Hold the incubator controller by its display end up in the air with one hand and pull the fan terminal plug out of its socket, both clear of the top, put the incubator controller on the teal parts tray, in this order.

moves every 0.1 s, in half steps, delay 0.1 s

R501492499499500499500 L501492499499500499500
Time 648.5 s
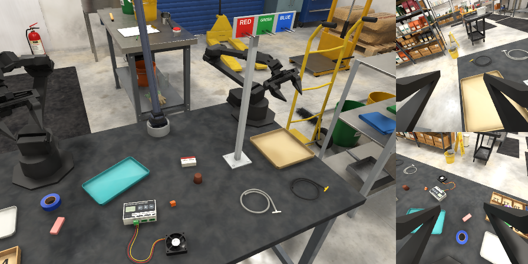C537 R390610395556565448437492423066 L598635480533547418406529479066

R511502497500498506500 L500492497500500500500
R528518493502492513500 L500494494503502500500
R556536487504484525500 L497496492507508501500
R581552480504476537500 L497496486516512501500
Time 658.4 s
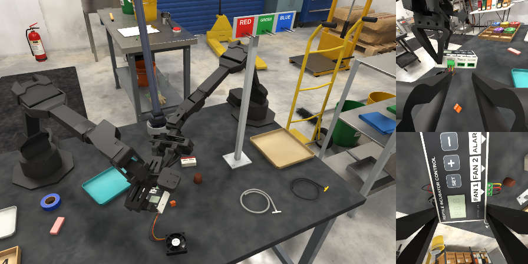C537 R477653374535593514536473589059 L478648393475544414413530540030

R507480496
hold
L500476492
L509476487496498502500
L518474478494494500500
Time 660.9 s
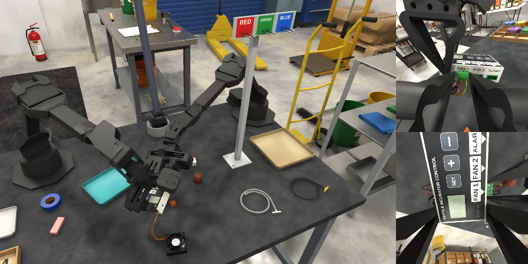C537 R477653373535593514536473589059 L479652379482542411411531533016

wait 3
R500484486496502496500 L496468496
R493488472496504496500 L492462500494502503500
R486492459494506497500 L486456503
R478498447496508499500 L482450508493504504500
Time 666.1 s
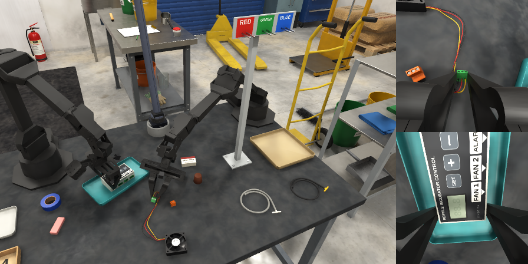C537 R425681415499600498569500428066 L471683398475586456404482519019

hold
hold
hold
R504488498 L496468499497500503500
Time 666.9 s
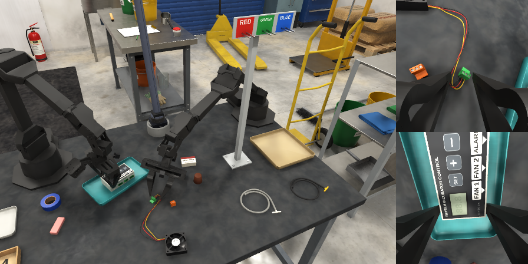C537 R424678415498600499569501428066 L472681399476587456403483519032

R510394495498498493500 L497342506489502509500
R506392497 L497344506
R506394497 L493346504
R506414497 L494362503
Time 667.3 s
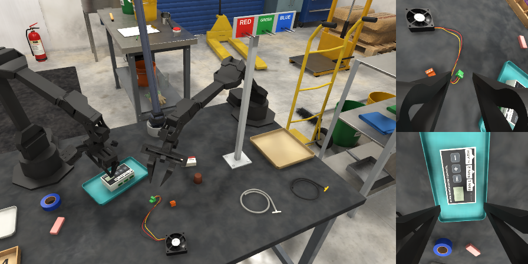C537 R425664415498600498570500429066 L473666400476586456403483519032

R507440498 L493390502
hold
R508476497
hold
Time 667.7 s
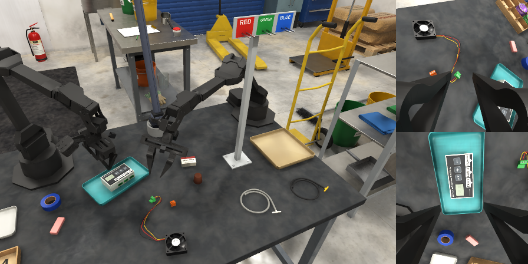C537 R424657415498600498570500429066 L473659400476586456403483519032

hold
hold
hold
hold
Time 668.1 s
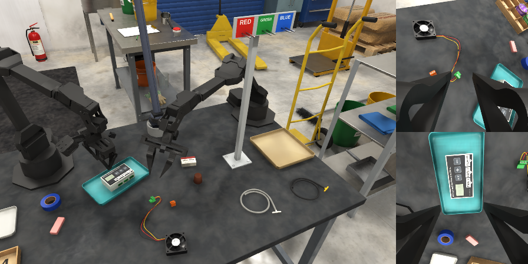C537 R424657415498600498570500429066 L473658400476586456403483519032

hold
hold
hold
hold
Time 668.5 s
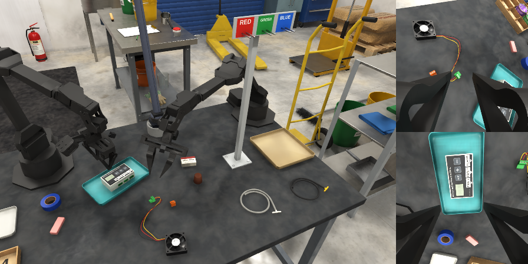C537 R424657415498600498570500429066 L473658400475586456403483519032

hold
hold
hold
hold
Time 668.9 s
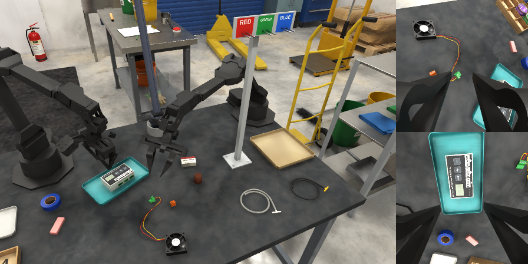C537 R424657415498600498570500429066 L473658400475586456403482519032

hold
hold
hold
hold
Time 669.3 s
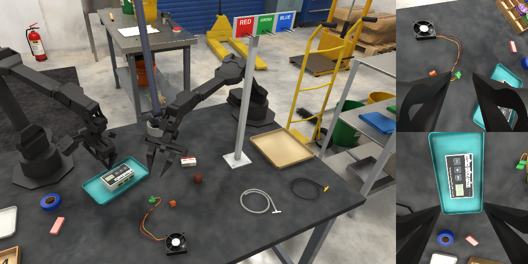C537 R425657415498600498570500429066 L473658400475586456403482519032

hold
hold
hold
hold
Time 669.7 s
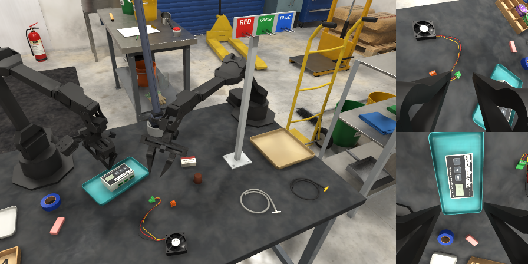C537 R425657415498600498570500429066 L473658400475586456403482519032

hold
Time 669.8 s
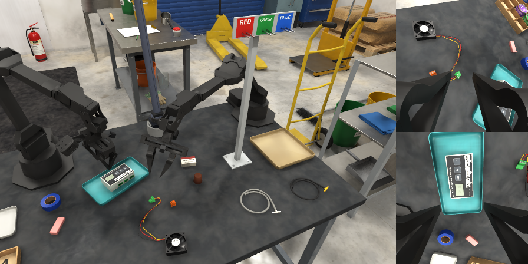C537 R425657415498600498570500429066 L473658400475586456403482519032

hold
hold
hold
hold
hold
hold
hold
hold
hold
hold
hold
hold
hold
hold
hold
hold
hold
L493440499
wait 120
done
